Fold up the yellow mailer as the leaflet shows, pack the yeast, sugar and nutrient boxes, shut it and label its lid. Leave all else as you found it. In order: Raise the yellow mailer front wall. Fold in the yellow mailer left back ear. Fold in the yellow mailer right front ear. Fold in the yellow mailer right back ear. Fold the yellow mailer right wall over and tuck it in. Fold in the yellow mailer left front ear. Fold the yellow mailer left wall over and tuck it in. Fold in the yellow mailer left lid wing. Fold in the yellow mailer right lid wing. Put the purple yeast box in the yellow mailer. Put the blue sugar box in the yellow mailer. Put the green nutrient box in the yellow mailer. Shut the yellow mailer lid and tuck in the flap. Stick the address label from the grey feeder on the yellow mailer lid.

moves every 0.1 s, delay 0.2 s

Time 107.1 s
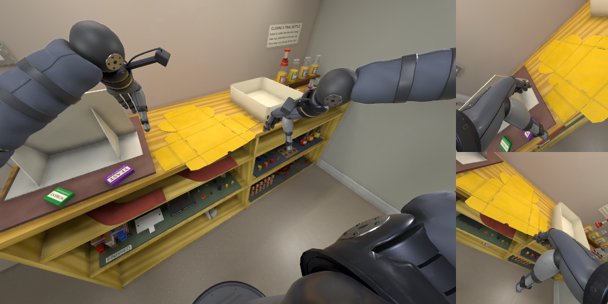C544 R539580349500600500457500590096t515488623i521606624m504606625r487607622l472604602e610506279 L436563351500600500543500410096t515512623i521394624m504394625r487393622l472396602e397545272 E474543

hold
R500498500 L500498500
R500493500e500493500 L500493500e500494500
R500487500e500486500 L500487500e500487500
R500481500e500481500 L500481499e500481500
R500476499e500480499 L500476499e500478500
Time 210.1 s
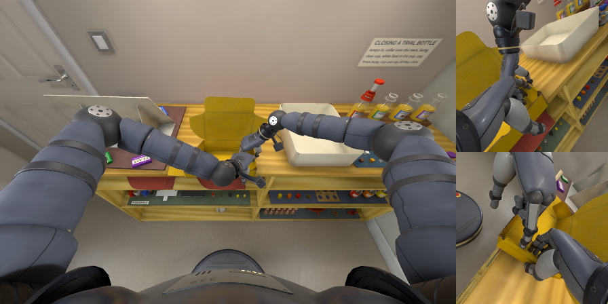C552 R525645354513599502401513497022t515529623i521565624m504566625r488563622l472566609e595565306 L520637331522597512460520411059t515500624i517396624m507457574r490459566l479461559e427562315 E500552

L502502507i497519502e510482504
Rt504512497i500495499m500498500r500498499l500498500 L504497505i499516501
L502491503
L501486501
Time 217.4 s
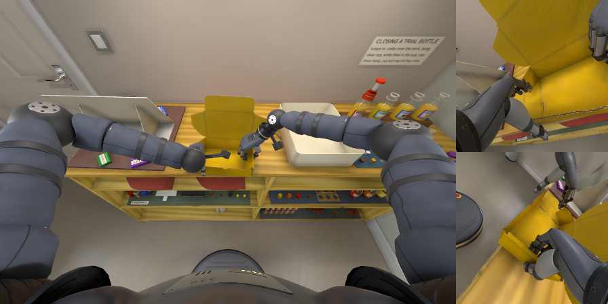C552 R524645353513599501401513497022t516529623i520566625m504566625r488564622l472565609e593565305 L471639345497599511519511402096t515511623i521399625m504399625r488398621l472402605e406555308 E500552

hold
L500500499
hold
hold
L500497500
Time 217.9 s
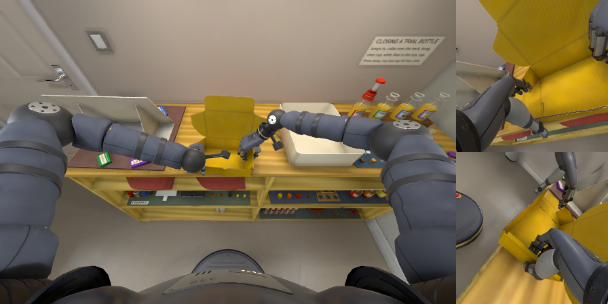C552 R524645353513599501401513497022t516529623i520566625m504566625r488564622l472565609e593565305 L471639344497599511519511402095t515508624i521399625m504399625r488398621l472402605e406555307 E500552

L500484498
Re500500500 L502471495t500496500i500505500m500504500r500505500l500505502e496481498
L510474493503503499500t500488500i500513500m500512500r500513500l500512504e502483501
L518485492505506499500i500513500m500512500r500513500l500512503
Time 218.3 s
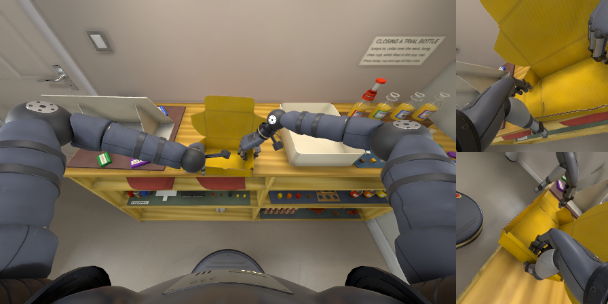C552 R524645353513599501401513497022t516529623i520566625m504566625r488564622l472565609e593565305 L471635343497599511519511402095t515508624i521399625m504399625r488399621l472402606e405551307 E500552

L523494493507507499500i500512500m500512500r500513500l500512501
L526498492507508498500t499494499i500513500m500512500r500513500
L526499492508508498500t499490500i500513500m500512500r500512500
L526500492508508498500t500488500i500512500m500512500r500511500l499505499e519508507
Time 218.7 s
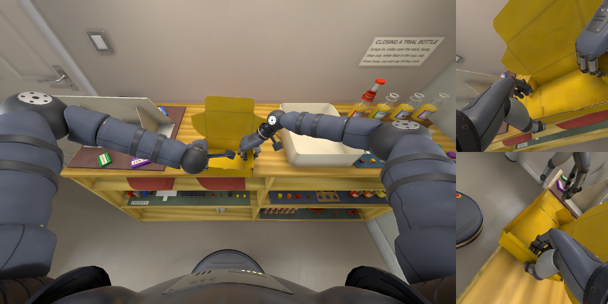C552 R524645353513599501401513497022t516529623i520566625m504566625r488564622l472565609e593565305 L479629341500598519511519402067t516496624i521415625m504413625r488414621l473420611e410551309 E500552

L526500492508508498500t500490500i500505500m500505500r500505500l499502499e518506507
L526499492508508498500t500490500i500503500m500505500r500504500l500503500e518507506
L526499492508508498500t500497500i500503500m500502500l500501500e518507506
L526500492508508498500t501485497i500510498m500506499e519507506
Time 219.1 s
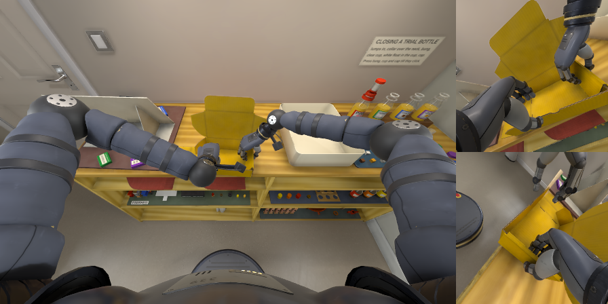C552 R524645353513599501401513497022t516529623i520566625m504566625r488564622l472565609e593565305 L489628338505596529501529404044t515485625i521427625m504425625r488426621l472425609e415553311 E500552

L526500492507508498500t500497499i500501500m500501500e518507505
L526498493507508498500t501485497i500506499m500504499e518506504
L526500492508508498500t499504501i500495501m500499500
L525501492508508498500e516517501
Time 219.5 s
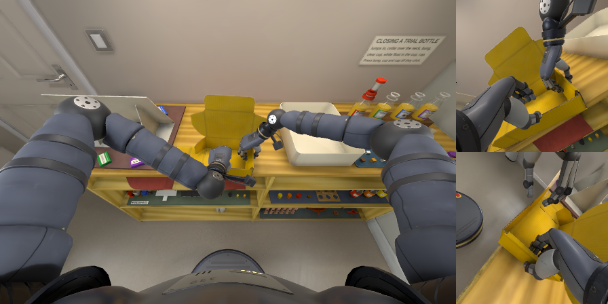C552 R524645353513599501401513497022t516529623i521566625m504566625r488564622l472565609e593565305 L502627334512591539490540409028t515474623i521432625m504429625r488428621l472426609e426557314 E500552

L522501494506507499500e509520499
L519502496505505499500t500504501e503522498
L515504498503503499500e503521497
L511505499502502499500e503517497
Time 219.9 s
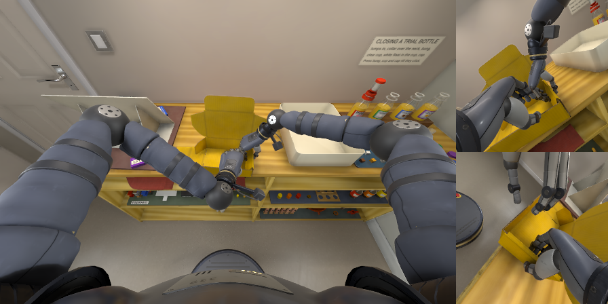C552 R524645353513599501401513497022t516529623i521566625m504566625r488564622l472565609e593565305 L512628331519587547481550415033t514477624i521429625m504429625r488428621l472426609e430565314 E500552

L509506500e503515497
L508507501e503514497
L508506501e504513497
L508506501e504513497
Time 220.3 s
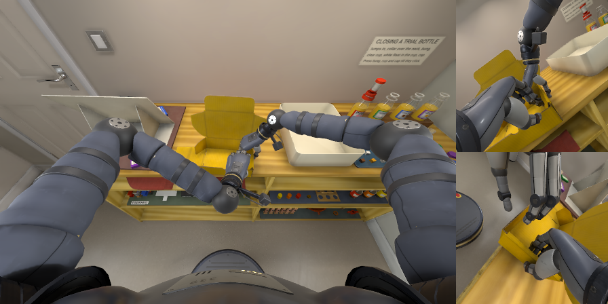C552 R524645353513599501401513497022t516529623i521566625m504566625r488564622l472565609e593565305 L517630331521585548480552417034t515478625i521429625m504429625r488428621l472426609e432572313 E500552

L508506501e504514496
L507506501e503513496
L505504501
hold
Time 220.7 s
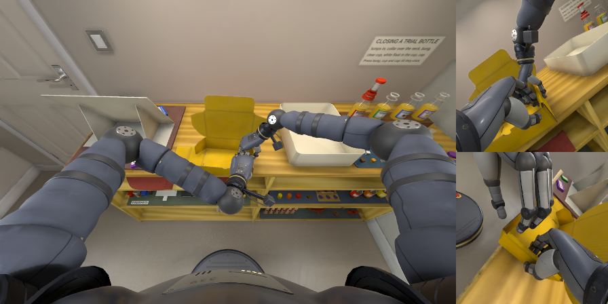C552 R524645353513599501401513497022t516529623i521566625m504566625r488564622l472565609e593565305 L520632332521585548480552417034t515478625i521429625m504429625r488428621l472426609e433576312 E500552

hold
hold
R500502500500502499500t500502500i500499500 Le497505498
R499502500499505499500t500501500i500500501 L500501501
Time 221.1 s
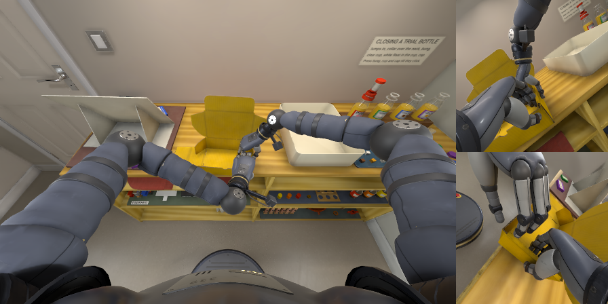C552 R524645353513599501401513497022t516529623i521566625m504566625r488564622l472565609e593565305 L521633332521585548480552417034t515478625i521429625m504429625r488428621l472426609e434578311 E500552

R498501500499506500500t500499500i500502500m500502500r500502500l500502500 Le496509496
R498502501500506500500t500499500 L499501502
R499502501500506500500 L499502502
R498501501500506499500
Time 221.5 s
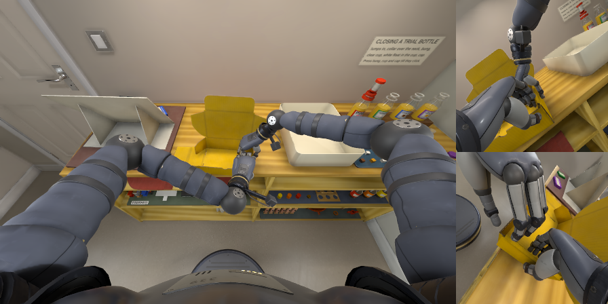C552 R524645353513599499401513503025t515527624i521567625m504567625r488565622l472565609e593564305 L521633332521585548480552417034t515478625i521429625m504429625r488428621l472426609e433580310 E500552

Rt500502499 L500501501
Rt500503499 L500502502
Rt500504499 L500502504
L500501507
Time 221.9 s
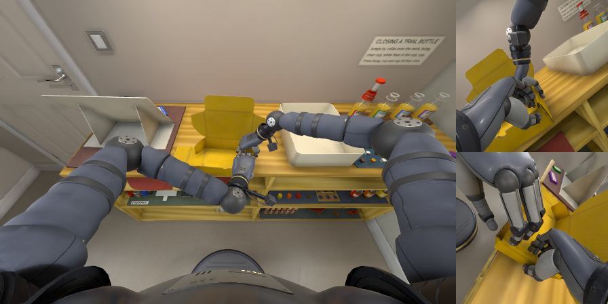C552 R523645354514599499401514510029t515525624i521568625m504568625r488566622l472566609e593563305 L521634333521585548480552417034t515478625i521429625m504429625r488428621l472426609e432581310 E500552

Rt500505499 L500500508
Ri500501500 L500500507
Rt501506499 L500503505
L499506502
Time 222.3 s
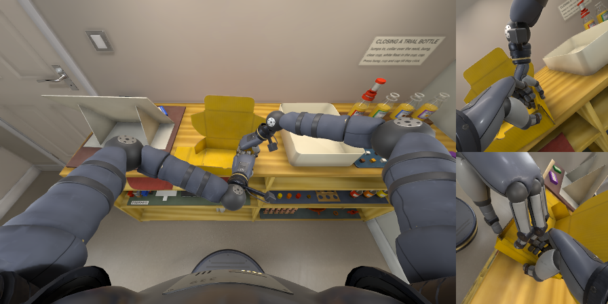C552 R523645354514599499401514510028t515525624i521568625m504568625r488566622l472566609e593563305 L522635335521585548480552417035t515478625i521429625m504429625r488428621l472426609e432581310 E500552

Rt501506499 L499507500
L499507500
Rt501506499i500499500 L499509500
L499510500i501501500
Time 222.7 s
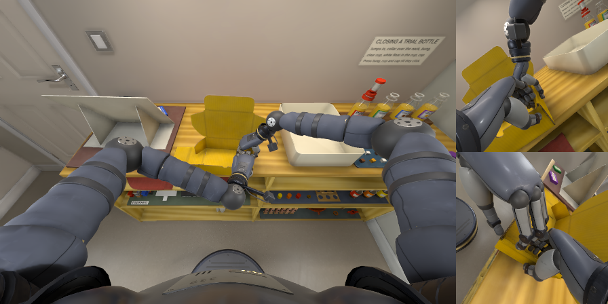C552 R523645354514599499401514510028t515526624i521569625m504569625r488566622l472566609e593563305 L521636336521585549480553417035t515478625i521428625m504429625r488428621l472426609e432582309 E500552

L499510501
hold
Rt502507499 Li500504501
Li500505501
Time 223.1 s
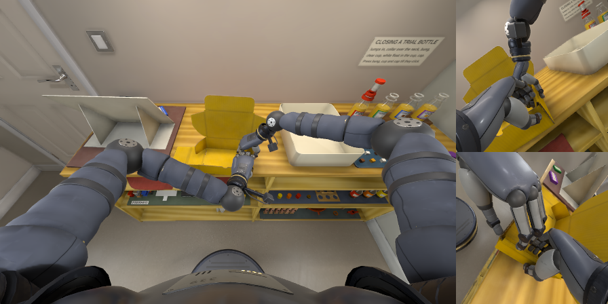C552 R523645354514599499401514510028t515526624i521569625m504569625r488566622l472566609e593564306 L521637336522584550481554418036t515478625i521425625m504429625r488428621l472426609e432583309 E500552

Li500506500
Rt502507498 L499511502498500502500
L498514503500500501500i500506499
Rt502507498 L497516503500500501500i500507499
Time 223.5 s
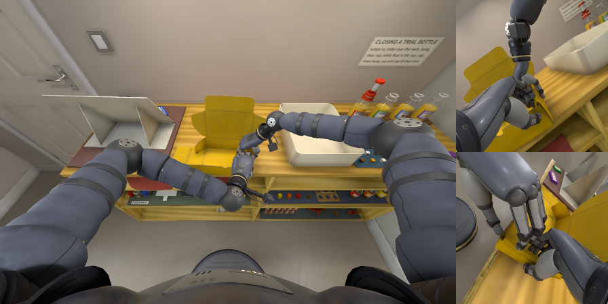C552 R523645354514599499401514510027t515526624i521569625m504569625r488566622l472566609e593564306 L521637336522583551481555419036t515478625i521426626m504429625r488428621l472426609e432583309 E500552

L496517504500500502500e498512494
Ri499498500 L496518505500500502500i500510499e496514493
L496519505499499502500e497514493
Rt503507498 L496519506498499503500i499512499e499510495
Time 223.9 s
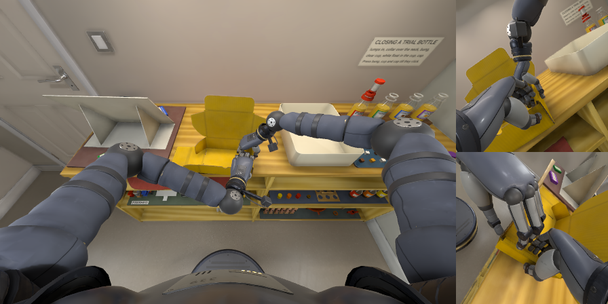C552 R524645354514599499401514510027t515527623i520569625m504569625r488566622l472566609e593564306 L521638336524580555481560422037t515478625i522424626m504429625r488428621l472426609e430587308 E500552

Lt500495499i499505499r500503500l500504500
Ri501499500 Lt500491498m500501500
Rt504507499 Lr500503500
Lt500495499
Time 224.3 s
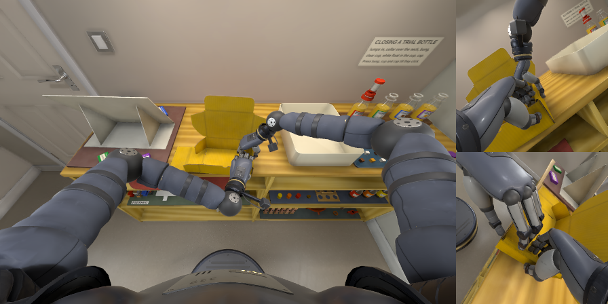C552 R524645354514599499401514510026t514527623i520568625m504569625r488566622l472566609e593564306 L520639337524579557481561423037t516476624i522420626m504429625r488429621l472428609e430589307 E500552

hold
Ri500498499
hold
hold
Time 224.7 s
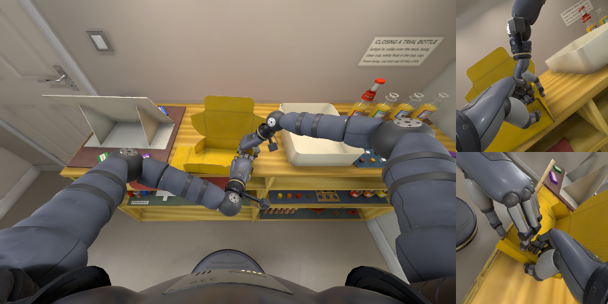C552 R524645354514599499401514510027t515527624i521568625m504569625r488566622l472566609e593564306 L520639337523579556481561423035t516473623i522416625m504430625r488431621l472429609e430589307 E500552

hold
hold
Rt504508498
Ri500499500
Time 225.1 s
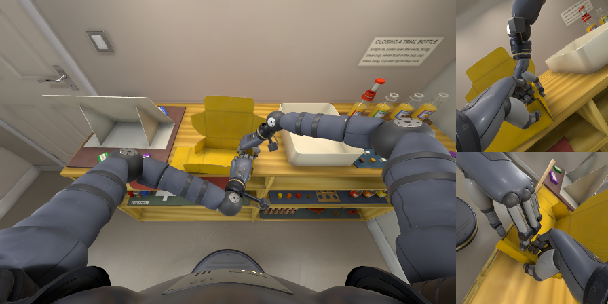C552 R524645354514599499401514510026t515527624i521568625m504569625r488566622l472566609e593564306 L520639337523579556481561423035t516473623i522416625m504430625r488431621l472429609e430589307 E500552

hold
hold
Ri500499500
hold
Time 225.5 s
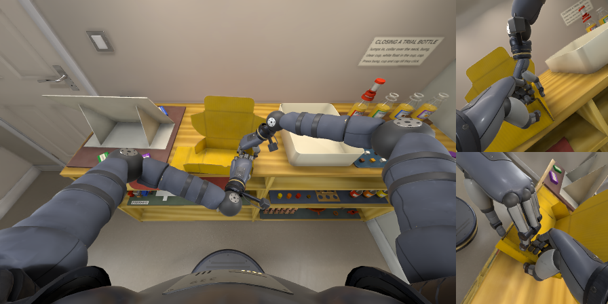C552 R524645354514599499401514510026t515527624i521568625m504569625r488566622l472566609e593564306 L520639337523579556481560423035t516473623i522416625m504430625r488431621l472429609e430589307 E500552

hold
Rt504507498i500500499
hold
hold
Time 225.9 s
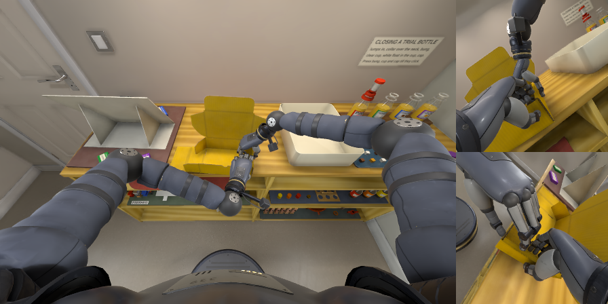C552 R524645354514599499401514510026t515527624i521568625m504569625r488566622l472566609e593564306 L520639337523579556481560423035t516473623i522416625m504430625r488431621l472429609e430589307 E500552

hold
Ri500500501
hold
hold
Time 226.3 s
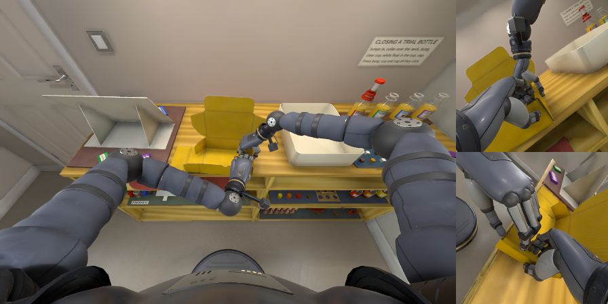C552 R524645354514599499401514510026t516527623i521568624m504569625r488566622l472566609e593564306 L520639337523579556481560423035t516473623i522416625m504430625r488431621l472429609e430589307 E500552

Rt504507499
hold
hold
hold
